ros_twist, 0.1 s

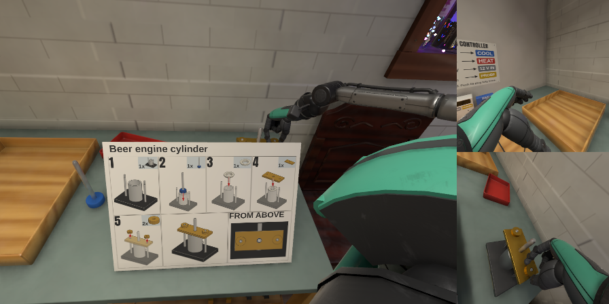R 403 -543 143, -1 0 -100, 100 0 -1, 4, tips 1 33 125, 29 58 125, 7 44 71, -10 41 63, -22 40 57. L 484 250 204, 61 -41 -67, -78 -48 -41, 96, tips 15 12 123, 21 -106 124, 4 -106 125, -13 -107 122, -28 -104 102. Base. Head -41 37. Camera 106 -56 555, 54 -53 -65, -65 -75 6

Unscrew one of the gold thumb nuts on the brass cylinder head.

right_twist: {linear: {x: 0.000, y: 0.000, z: 0.000}, angular: {x: 0.00, y: 0.00, z: 0.00}}
right_gripper: {position: 0.009}
right_thumb: {thumb_x: 0.030, thumb_y: -0.028, thumb_z: 0.001}
right_index: {index_x: -0.031, index_y: 0.026, index_z: -0.002}
right_middle: {middle_x: 0.000, middle_y: 0.000, middle_z: 0.000}
right_ring: {ring_x: 0.000, ring_y: 0.000, ring_z: 0.000}
right_little: {little_x: 0.000, little_y: 0.000, little_z: 0.000}
left_twist: {linear: {x: 0.000, y: 0.000, z: 0.000}, angular: {x: 0.00, y: 0.00, z: 0.00}}
left_gripper: {position: 0.096}
left_thumb: {thumb_x: 0.000, thumb_y: 0.000, thumb_z: 0.000}
left_index: {index_x: 0.000, index_y: 0.000, index_z: 0.000}
left_middle: {middle_x: 0.000, middle_y: 0.000, middle_z: 0.000}
left_ring: {ring_x: 0.000, ring_y: 0.000, ring_z: 0.000}
left_little: {little_x: 0.000, little_y: 0.000, little_z: 0.000}
cmd_vel: {linear: {x: 0.000, y: 0.000}, angular: {z: 0.00}}
head: {pan: 0.00, tilt: 0.00}
